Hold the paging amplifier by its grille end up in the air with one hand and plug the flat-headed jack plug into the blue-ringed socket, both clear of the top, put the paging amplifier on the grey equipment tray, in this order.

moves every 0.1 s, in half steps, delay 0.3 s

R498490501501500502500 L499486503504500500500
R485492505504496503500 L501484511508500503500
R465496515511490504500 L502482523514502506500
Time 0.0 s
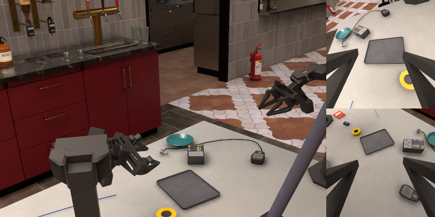C521 R582617536418556487491510599066 L487633487562549561554530422066

R435502527521480503500 L504482540525504515500
R410510539531470500500 L505482557533508522500
R393522545539464497500 L504484567535510527500
R388530548542460495500 L503488572536510529500
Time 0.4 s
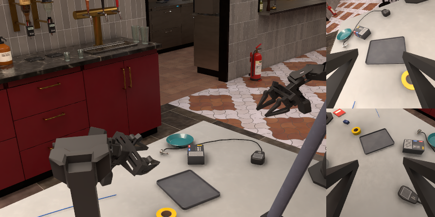C521 R579619537419557486488507599066 L487633488561549562553534422066

R388536548547456495500 L503488574536508529500
R388542549550452494500 L504488573538508528500
R387546552554450492500 L506486573538510528500
R384546554556448491500 L505486571538510528500
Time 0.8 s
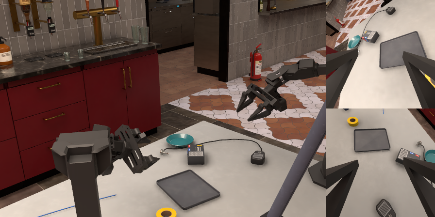C521 R563625543424563482467487593066 L487633498558547567540556427066

R384544554556446491500 L505486571538510528500
R384544554558444492500 L507486570536510529500
R387544552558442492500 L506486568536508529500
R390542549558442492480 L504486564535508527478
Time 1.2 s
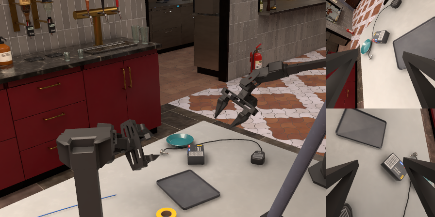C521 R546634551434573481441465572066 L487634508554543572524575438066

R397542545558444492500 L503484565537510526500
R405540542558444492500 L503482565537510526500
R412538538558444492500 L505482566537510526500
R415534536560442491500 L510482566537510526500
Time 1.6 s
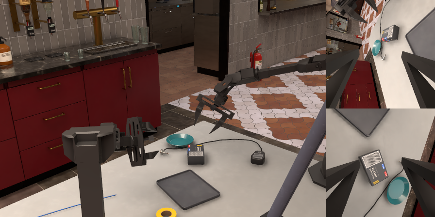C521 R529644560444582486420451536057 L488635518552538576506588452058

R421532534560444491500 L511482568538512528500
R427528533560444491500 L511482568538512528500
R433526532559444494500 L509480569538510528500
R436524533559442494500 L509480569540510527500
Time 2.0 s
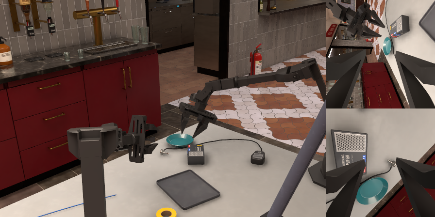C521 R516653566452588497412452493046 L489635527551532580487595470044

R442524532559444494500 L508480567540512527500
R445522529559444494500 L507480565540512527500
R456522524555448494500 L504478563536510525500
R466522517550452494500 L499476558533508522500
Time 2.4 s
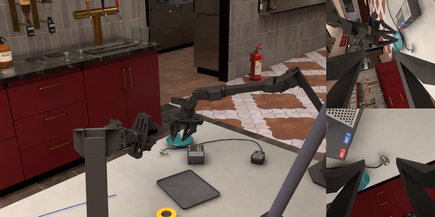C521 R506661571457590511419467451046 L489636538551526582468594490044

R473516513540460496500 L499474549528506517500
R478506510532470498500 L499476538522506514500
R485500505521480501500 L497476526518504509500
hold
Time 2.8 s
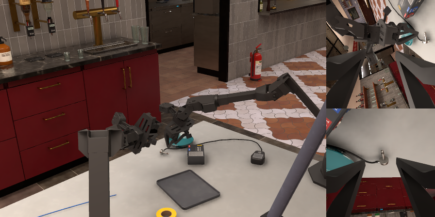C521 R501668574458587524436491423046 L490637547553520583454589508044

hold
hold
R495486498504498503478
R491486500504500503500
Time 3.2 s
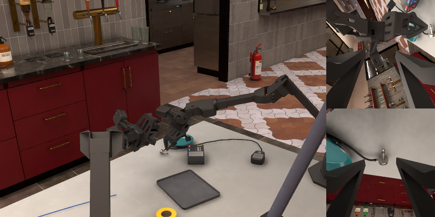C521 R499670576456585529445500417046 L490637550553517583450585515044

R484488499502502504500
R476494501502504504500
R470496503503504505500
R471502505503504505500
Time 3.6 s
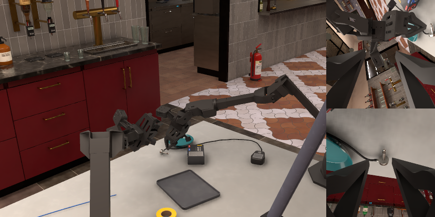C521 R499671576456585529445501417029 L490637550553517583450585515044

R474504506503504505500 L498474505
R477502507
R480498510
R482492509502502504500
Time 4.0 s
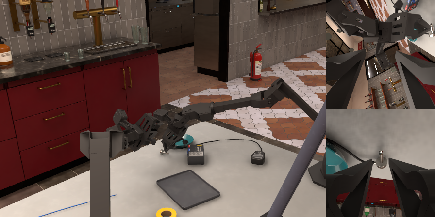C521 R496674576457585531443500418024 L490637550553517583450585515044

R485488510502502504476
hold
R488480508
hold
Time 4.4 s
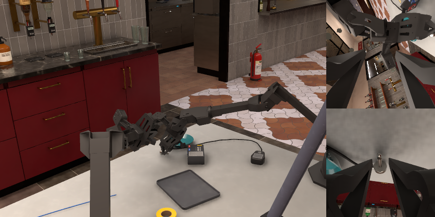C521 R495677577457585531442501419024 L490637551553517583450585515044

hold
hold
hold
hold
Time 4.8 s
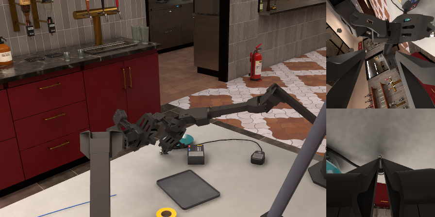C521 R494678577458585531442501419005 L490637551553517583450585515044

R498444496503500507500 L503478505
R506412488503498507500 L507482510
R519380480504486503500 L511488514
R524354475504472500500 L515492517
R524354477503454496500 L516494519504500500500
R523368484503442496500 L516492519
R522388494503434496500 L514490520505500502500
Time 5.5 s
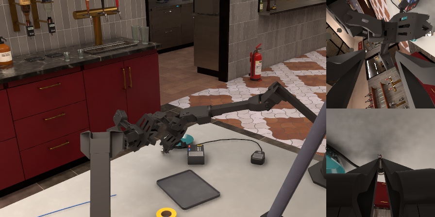C521 R496675576459586531443502418005 L490638551553517583450585515044

R519400502503430501500 L515490522
R515408504503428507500 L516488523504502500500
R510408502502426514500 L518490523
R508412498503426521500 L518490523
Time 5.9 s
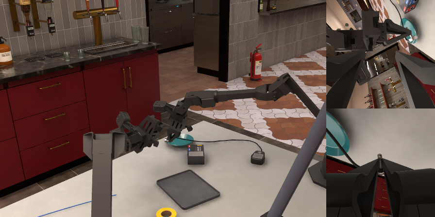C521 R500661572457589518473507404005 L492640554553517583449585515044

R508418498505426524500 L516490523
R505420497509426531500 L516490523
R505424497509428538500 L514488524
R503428496512432543500 L514486524
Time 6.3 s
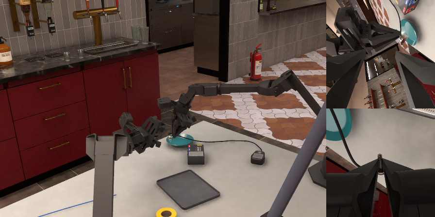C521 R503656572454589499518508402005 L494643557554518582449585515044

R502432499514438547500 L514484524
R499434498515446546500 L515484522
R496438495515456544500 L516482519505500502500
R492448488510470535500 L514480515
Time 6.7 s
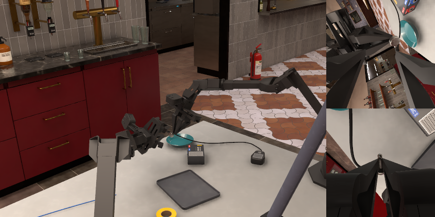C521 R504652571446582480556517419005 L496645560554518582449585515044

R490460483508482525500 L513478514
R490462485503492516500
R492460488503496512500
hold
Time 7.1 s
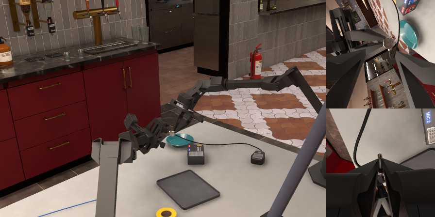C521 R505650571439572468572535440005 L498646562554518582449585515044

hold
R496460495
L502476504
L502484504504498500500
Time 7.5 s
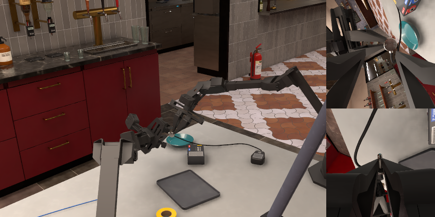C521 R504650569437570466573538443005 L499647563554518582449584515044

L502496504504496500500
L504506505506494499500
L508514507505492497489
L511506513507492497500
L511496519507490497500
L510486520507492497500
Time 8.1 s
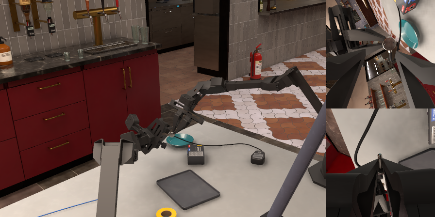C521 R504650569437570466573538443005 L498648563552517583448584515044

L510476520508494498467
hold
hold
hold
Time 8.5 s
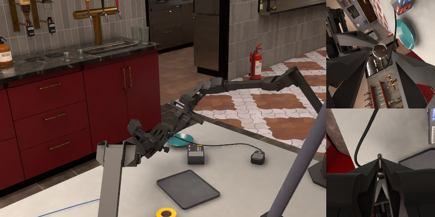C521 R504650569437570466573538443005 L500652565549516586448584514033

hold
hold
R495460494502500508512
hold
hold
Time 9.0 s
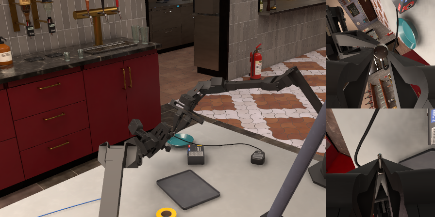C521 R504650570437570467573538443005 L500652566548515587448584514020

hold
R505452502
R523436516504500509500
R551422522511492504500
R582414523521482492500
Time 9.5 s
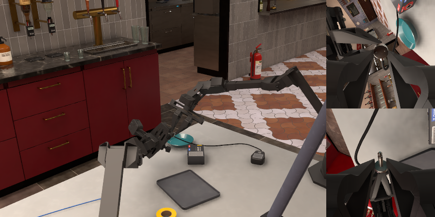C521 R504650569437570466573538443017 L500652566548515587448584514020

R594428501532470480500
R583450469540458472500
R562490435543450464540 L494460501508500498500
R544540412541446456540 L478440495511500499500
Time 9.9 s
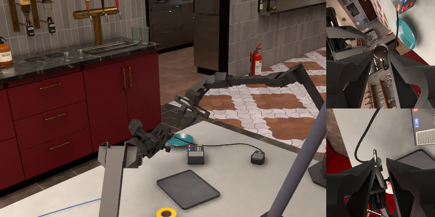C521 R512645572442574467577538449017 L500652566548515587448584514020

R529568413537452458540 L462440494
R518582431531462467536 L448454498508500498500
R513582458521474479500 L447458506508498498500
R508564480 L459464507
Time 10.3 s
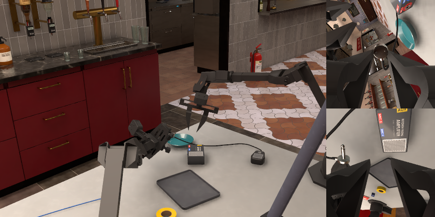C521 R522649563469591472594526479035 L500653566548515586448584514020

R504538494 L478468504
R499518498
hold
hold
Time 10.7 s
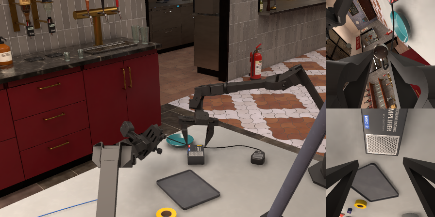C521 R525662556484597479599515495066 L492653566547515587448584513020

L501472502
hold
R496486500502502504500
R495474503500504509500
R495470504499508512500
R499470507497512512500
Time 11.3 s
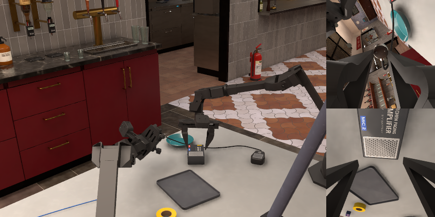C521 R525664556485597480599515495066 L491653566547515587448584514020

R499470512498514514500
R499470512496516515500
R496484506
R496506502497506508500
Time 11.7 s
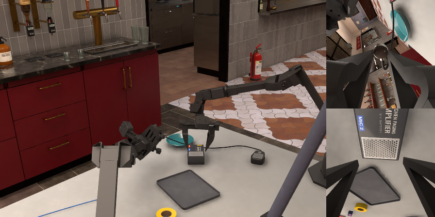C521 R525666556483596479598516491066 L491653566547515587448584514020

R493510499500504504500
R489500501
R486496502502504504500
R483490502
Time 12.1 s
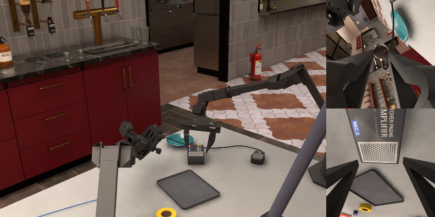C521 R525668556479595477597519486066 L491653566547515587448584514020

R481486502502502499500
R481490502499502489500
R485496501498500483500
R487500500498498483500
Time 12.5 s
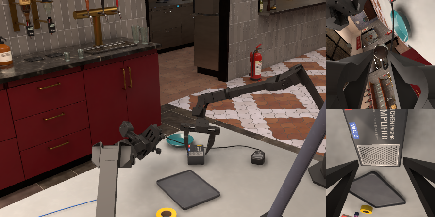C521 R525669557479595478597518484066 L491653566547515587448584514020

R488504499499496489500
R488508499500496496500
R489512496
R492518493500498500500
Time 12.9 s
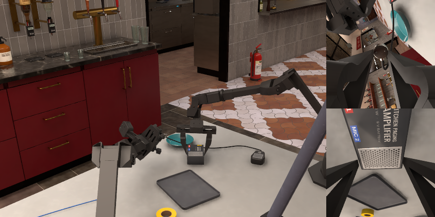C521 R524671557488596476598508483066 L491653566547515587448584514020

R494514492
hold
hold
hold
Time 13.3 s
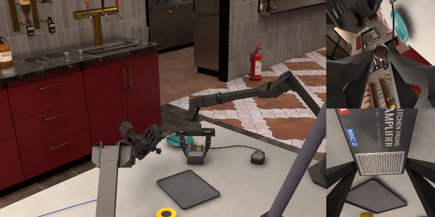C521 R524674557491597476598505483066 L491653566547515587448584514020

hold
R496494495499498503460
R496494495499498503460
R494494496499498503490
R494494496499498503490
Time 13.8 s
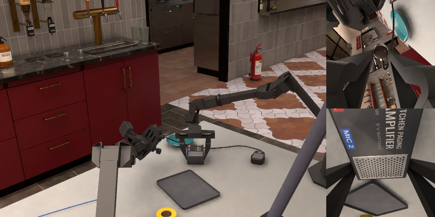C521 R524676557492597476599504483066 L491653566547515587448584514020

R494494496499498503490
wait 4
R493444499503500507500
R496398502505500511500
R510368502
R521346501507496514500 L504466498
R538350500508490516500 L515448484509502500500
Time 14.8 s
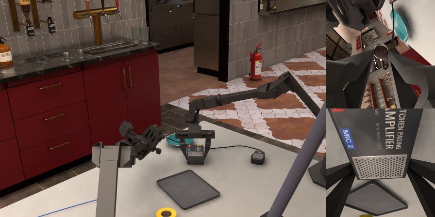C521 R524676556492597476599504484065 L491653566547515587448584514020

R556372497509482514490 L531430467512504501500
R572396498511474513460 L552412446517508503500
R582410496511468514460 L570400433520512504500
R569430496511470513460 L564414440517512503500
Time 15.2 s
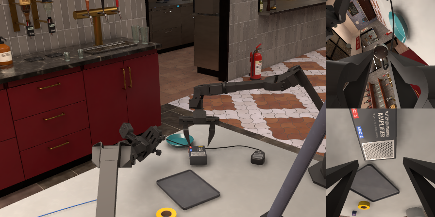C521 R528659556490597477599507487064 L492656565547516587447584513020

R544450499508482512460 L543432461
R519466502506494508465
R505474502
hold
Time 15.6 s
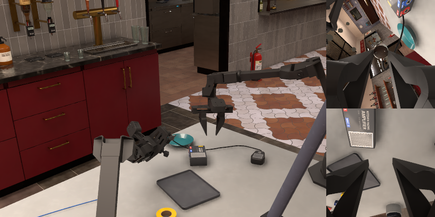C521 R540649555490597480599511505031 L501651556551514585445581520020

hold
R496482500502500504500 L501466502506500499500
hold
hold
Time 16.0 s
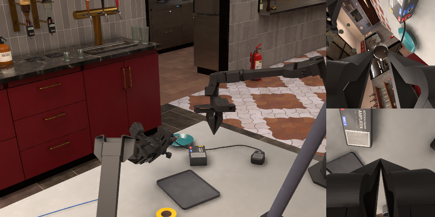C521 R541649555490598480599511506000 L502651555552514584446582519020

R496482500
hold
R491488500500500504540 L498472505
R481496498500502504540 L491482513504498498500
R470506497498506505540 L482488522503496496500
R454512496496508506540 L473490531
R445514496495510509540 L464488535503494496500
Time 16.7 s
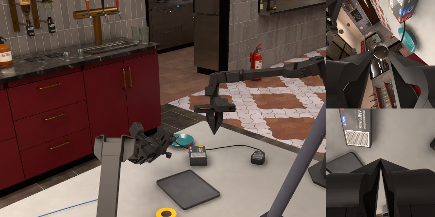C521 R541649555490598480599511506004 L502651555552514584446582519020

R440514496496510511540 L460484537503494496500
R444520498497512512500 L462482536503492496500
R450528498496512511500 L469482533
R459534498495512509500 L476480529504496498500
